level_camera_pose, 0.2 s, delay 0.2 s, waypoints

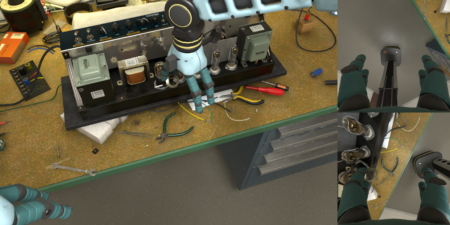R 23 517 458, 0 100 0, 62 0 -78, 112, tips 18 -65 132, 19 66 131, -19 66 131, -19 -65 132. L -188 340 60, 0 100 0, 48 0 88, 112, tips 19 66 131, 19 -66 131, -19 -66 131, -19 66 131. Camera 684, -3 80 60, 100 4 0
R506629364500600500562500422112t500500500i500500500m500500500r500500500 L453585265500600500548500588112t500500500i500500500m500500500r500500500

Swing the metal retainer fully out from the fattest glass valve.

R505607365500600500561500421112t501499499r500499499
